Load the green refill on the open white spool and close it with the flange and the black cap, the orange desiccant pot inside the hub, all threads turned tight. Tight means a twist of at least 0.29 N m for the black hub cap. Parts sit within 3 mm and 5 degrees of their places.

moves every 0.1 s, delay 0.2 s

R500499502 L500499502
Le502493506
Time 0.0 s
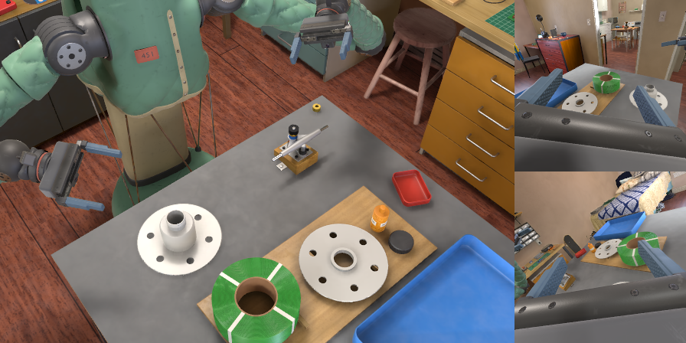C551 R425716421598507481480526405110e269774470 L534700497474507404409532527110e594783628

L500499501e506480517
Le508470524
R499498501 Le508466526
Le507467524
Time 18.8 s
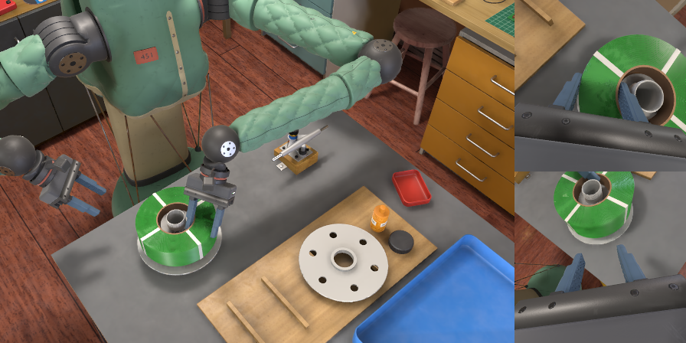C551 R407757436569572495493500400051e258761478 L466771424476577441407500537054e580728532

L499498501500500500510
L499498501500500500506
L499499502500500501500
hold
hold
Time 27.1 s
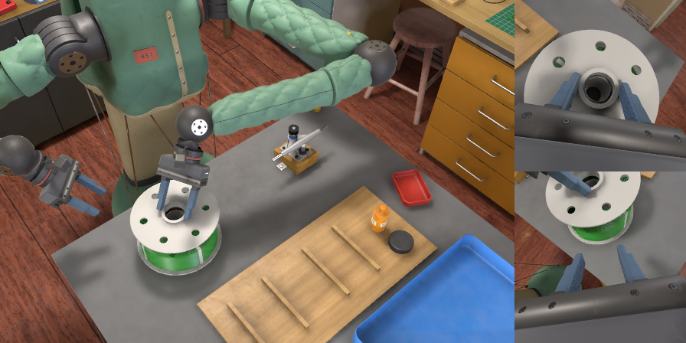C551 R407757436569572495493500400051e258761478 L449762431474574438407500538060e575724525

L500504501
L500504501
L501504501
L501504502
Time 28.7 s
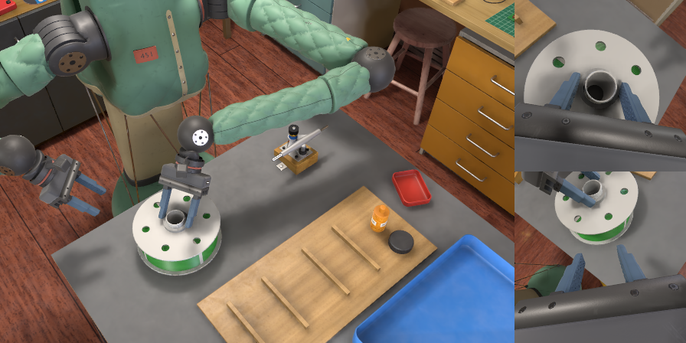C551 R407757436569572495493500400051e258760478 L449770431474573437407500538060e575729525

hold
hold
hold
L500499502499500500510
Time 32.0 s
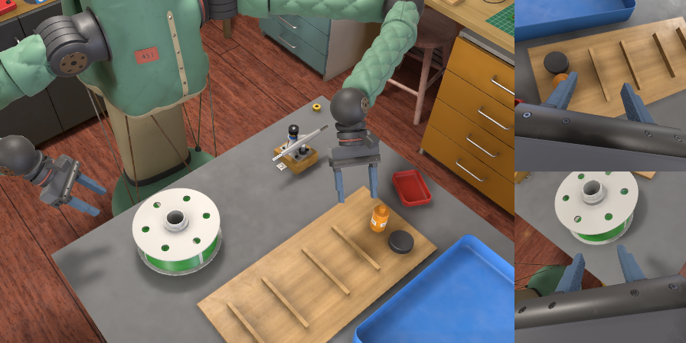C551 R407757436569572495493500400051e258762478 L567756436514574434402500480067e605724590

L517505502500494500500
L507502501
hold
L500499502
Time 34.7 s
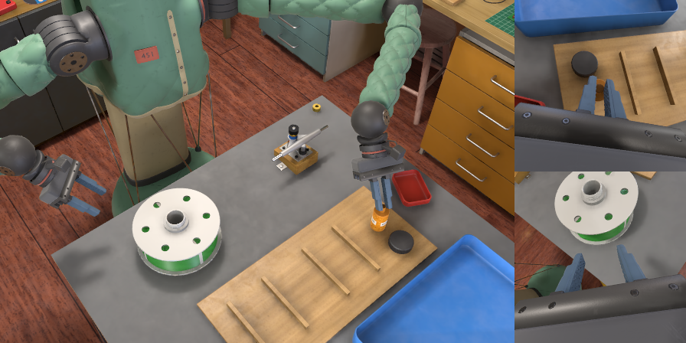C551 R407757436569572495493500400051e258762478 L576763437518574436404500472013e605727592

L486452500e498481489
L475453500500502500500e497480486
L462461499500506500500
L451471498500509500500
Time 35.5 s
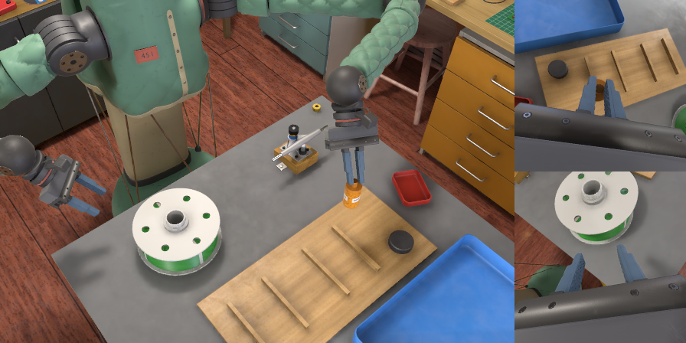C551 R407757436569572495493500400051e258762478 L546739435509575434401500487013e603716581

L441498498499509500500e491499469
L442499498500509501500e490498468
L440499498500509501500e488498465
L442498498500508500500e487499464
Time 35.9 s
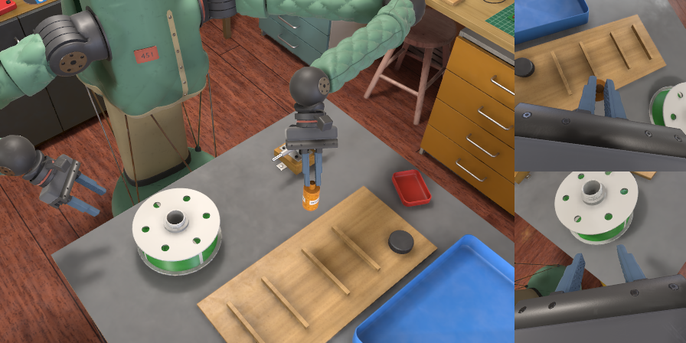C551 R407757436569572495493500400051e258762478 L524739434501574433400500498013e599714570

L440498499500509500500e485500462
L441498499500509500500e484498463
L442498498500509501500e482498462
L441499498500509501500e480498461
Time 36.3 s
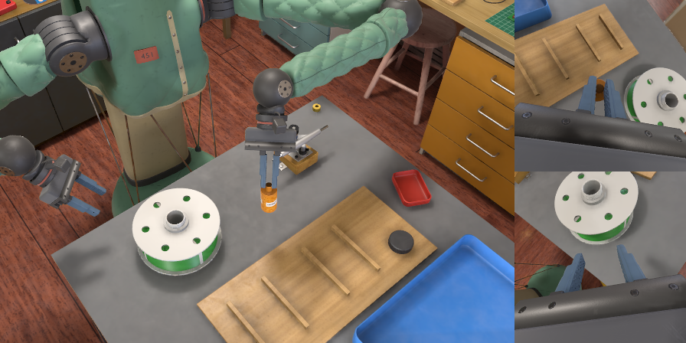C551 R407757436569572495493500400051e258761478 L497739432492574434401500512013e594713556

L442499499500509500500
L441499499500509500500
L442499498499508500500
L442500498499507501500e471498459
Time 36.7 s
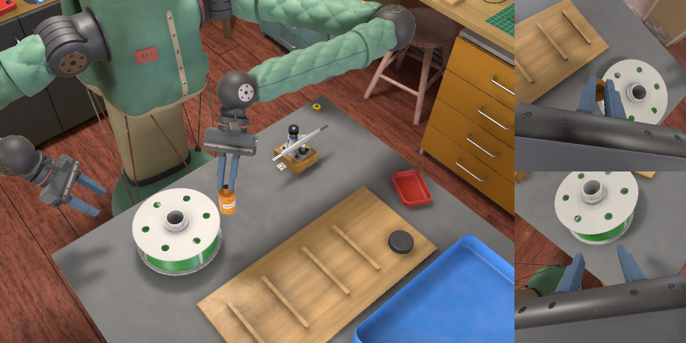C551 R407757436569572495493500400051e258761478 L476739431485575435403500523013e585711541

L448503500500507500500
L454505500500507500500
L471508501500507500500
L485507501500506501500
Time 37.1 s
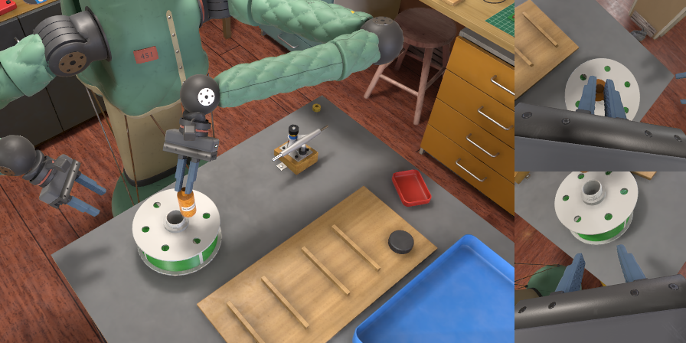C551 R407757436569572495493500400051e258761478 L451741430478575437406500533013e575710527

L495504502
hold
L500499501499500500500
L500498501
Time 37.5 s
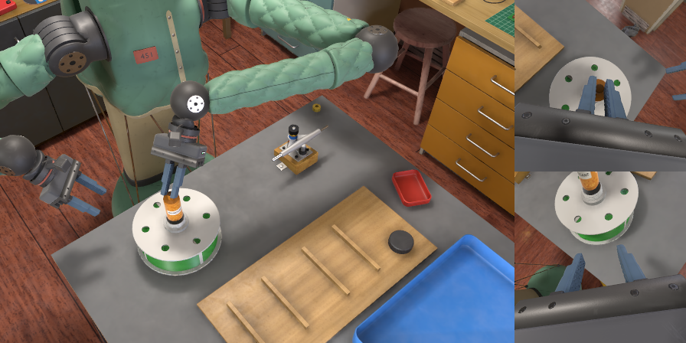C551 R407757436569572495493500400051e258761478 L449743430475575438407499537013e573713525

hold
L501499502
L501502502
L501505501
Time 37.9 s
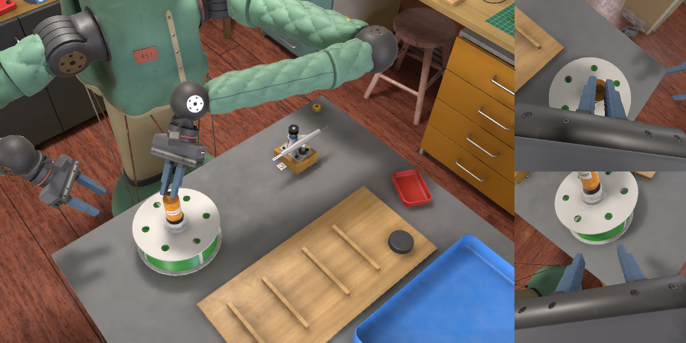C551 R407757436569572495493500400051e258761478 L449743430475574438407500537013e573713525

L500507501
L500509501
L500513502
L501517502e499510498
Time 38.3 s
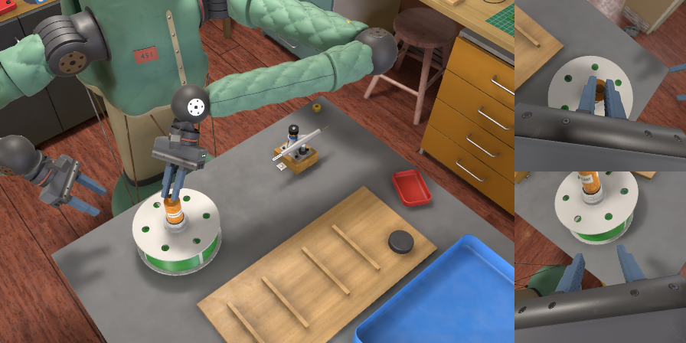C551 R407757436569572495493500400051e258761478 L449747430475574438407500537013e573715524

L501521502
L500523501
L500524501
L500524501
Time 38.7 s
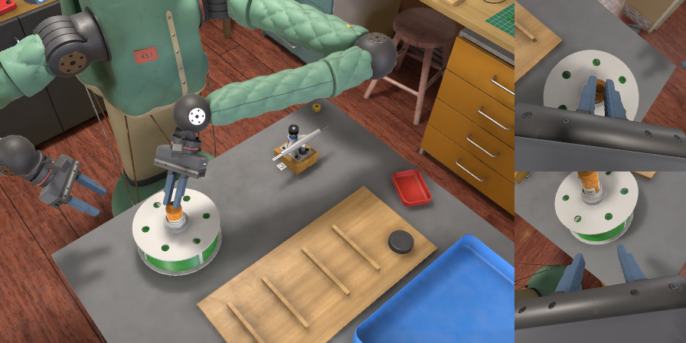C551 R407757436569572495493500400051e258761478 L449757430475574438407500537013e574720524

L501520502
L500516502e497511497
L500511502
L500507501
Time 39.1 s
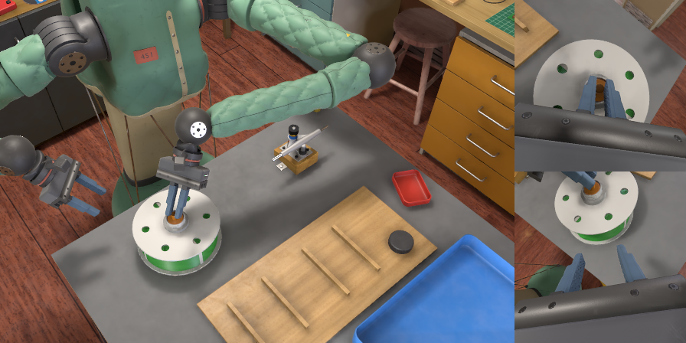C551 R407757436569572495493500400051e258761478 L449764430475574438407500537013e574726524

L501502501
hold
hold
hold
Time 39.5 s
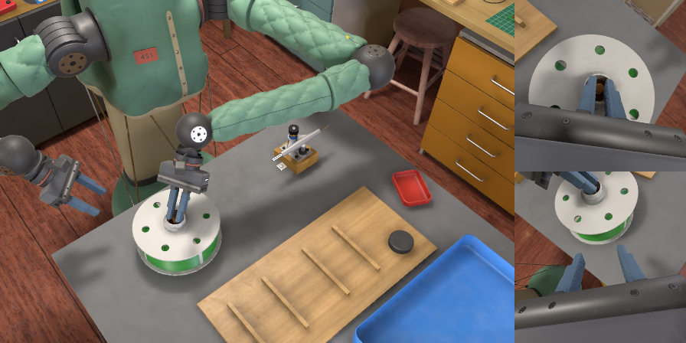C551 R407757436569572495493500400051e258761477 L449767430475574438407500537013e574727524

L500498502500500500503
hold
L500495501
L500490501501498500500
L504484501503496500500
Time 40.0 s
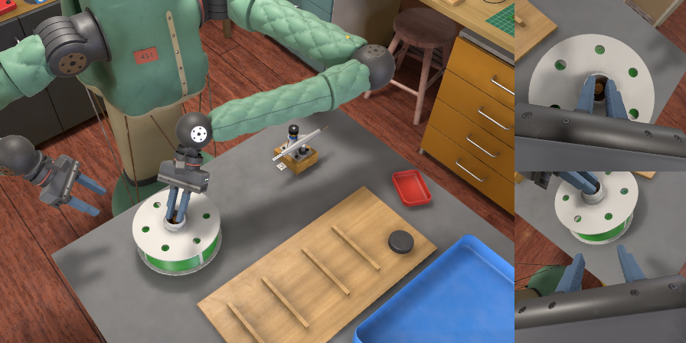C551 R407757436569572495493500400051e258761477 L449766430475574438407500537016e574727524

L511480502506492501500
L526480501508490501500e506485507
L543485500508490501500e513486517
L555491499508490501500
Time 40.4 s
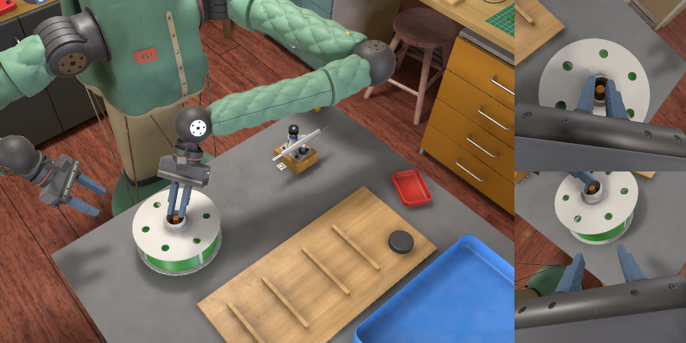C551 R407757436570572495493500400051e258761477 L454760430480578441404497528016e575721525

L558496499507491501500
L559497499507491501500
L558500499507490501500
L557500499507490501500e514500522
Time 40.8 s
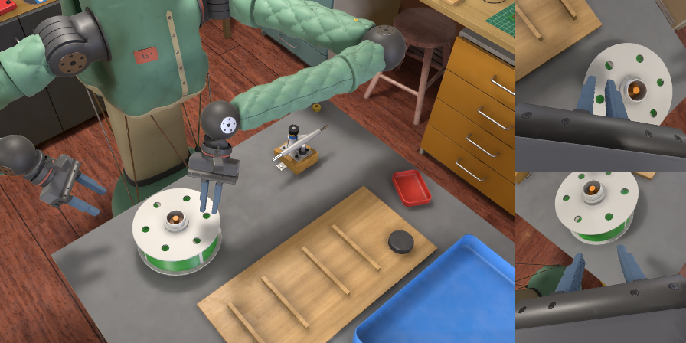C551 R407757436569572495493500400051e258761477 L480758429487585449401492513016e583719536

L558500499508490501500e512498520
L557499500508490501500e510497518
L557500500508490501500
L557499500508490500500
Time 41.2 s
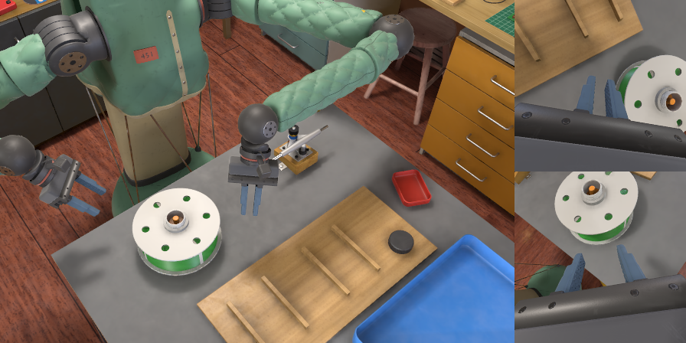C551 R407757436569572495493500400051e258761478 L500758428491589456400490500016e589718547

L557499499507490500500
L557499499507489501500
L558500500508489501500
L557499500508490501500e502496505
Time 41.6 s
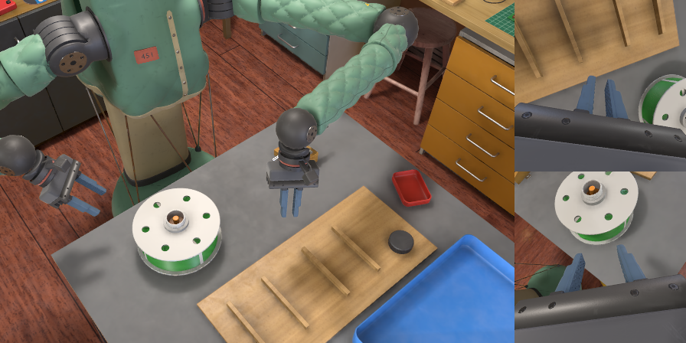C551 R407757436569572495493500400051e258762478 L527759427496594466402490482016e593718554

L556499500508490501500
L557498500508490500500
L557499500508490500500
L557499499507490501500
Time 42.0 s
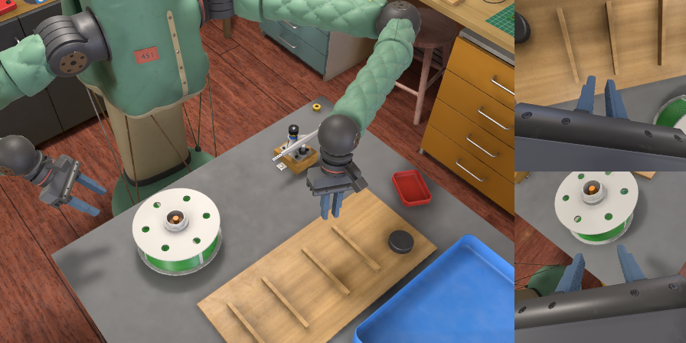C551 R407757436569572495493500400051e258762478 L550759426499597477406492468016e594716557

L557500500507490501500
L557502500507490500500
L556506500508490500500
L549512500508489501500
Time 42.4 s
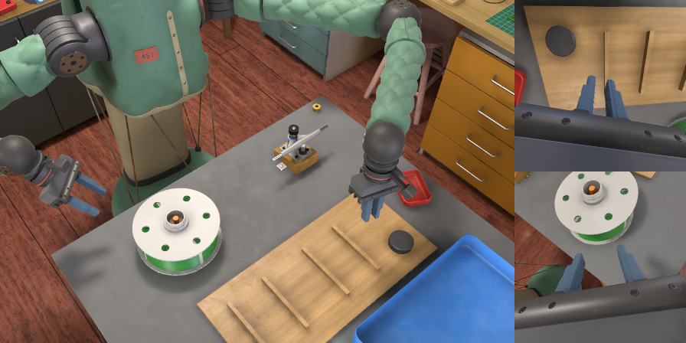C551 R407757436569572495493500400051e258762478 L573760426500599487412494454016e595716558

L538520501508489501500
L524521502507491500500
L512517502505493500500
L504510502503496500500
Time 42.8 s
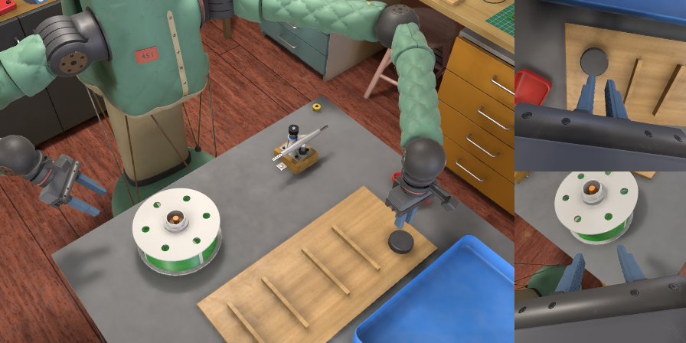C551 R407757436569572495493500400051e258762478 L587768425500600499419499442016e593718554

hold
hold
L500499502
hold
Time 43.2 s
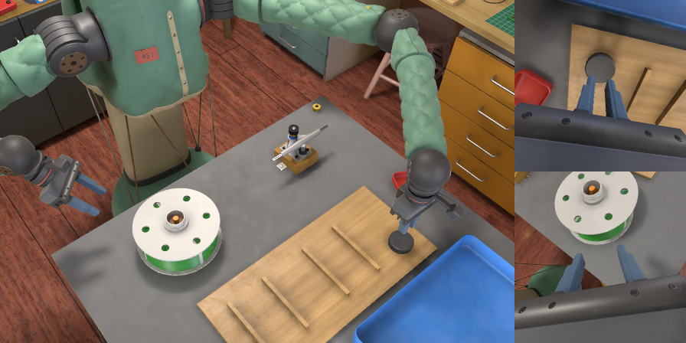C551 R407757436569572495493500400051e258762478 L588770426500600500420500440016e592719552

hold
L500504501500500500540
L500509501500500500540e497505494
L500514501500500500540e497506494
L500515501499500500540
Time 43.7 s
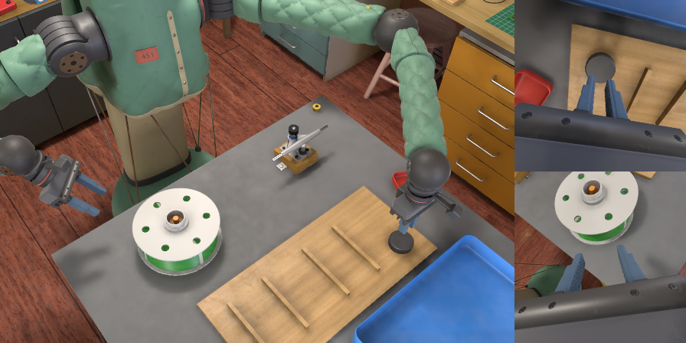C551 R407757436569572495493500400051e258762478 L588772426500600501420500440035e593720552

L500517501499500500522
L500517501
L500516501
L500516501
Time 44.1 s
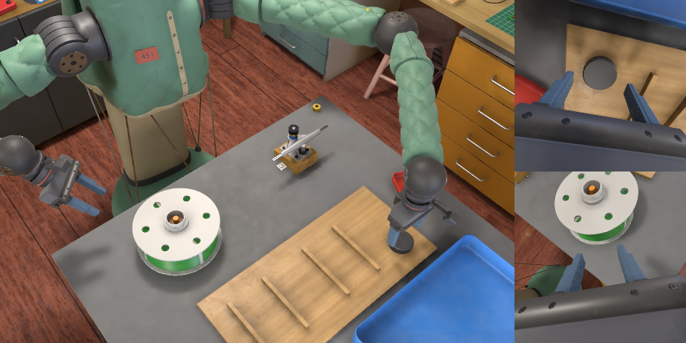C551 R407757436569572495493500400051e258762478 L588779425500600500420500440078e593723553

L500515501
L501512501
L501506502
hold
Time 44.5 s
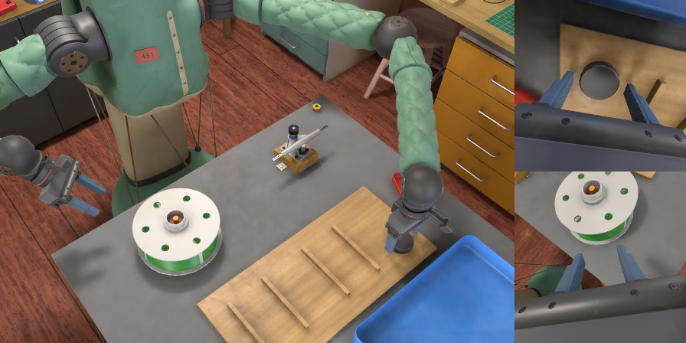C551 R407757436569572495493500400051e258762478 L588785425500600500420500440078e593726552

hold
hold
L500499501500499500474
hold
hold
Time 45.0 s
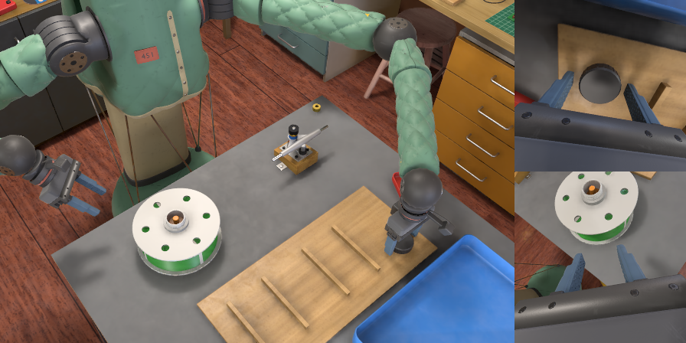C551 R407757436569572495493500400051e258762478 L588786426500600500420500439078e593726553

hold
hold
hold
hold
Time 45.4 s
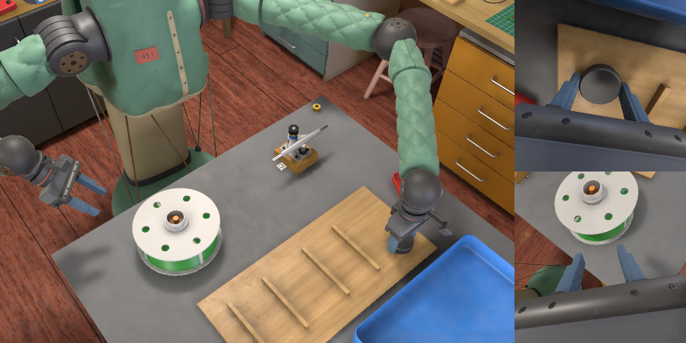C551 R407757436569572495493500400051e258762478 L588786425500600500421500439058e593726553

hold
L500492501500499500500
L500483501500497500500
L498469501500494500500
L495459502500492500500
L485452502500488500500
L474452503500486500500
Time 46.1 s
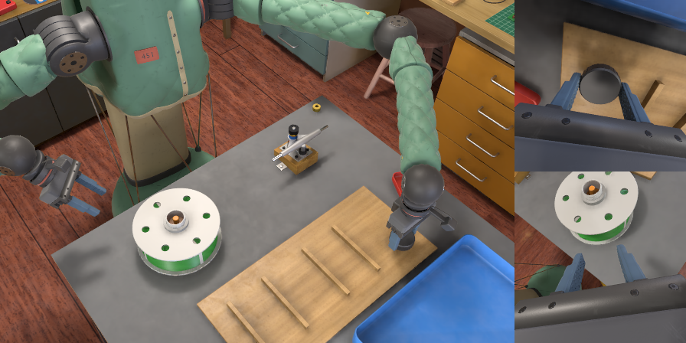C551 R407757436569572495493500400051e258762478 L587776425500600500426500433058e593722553

L460460503500485500500
L450473503500485500500e493486489
L445488503500486500500
L442494504500487500500
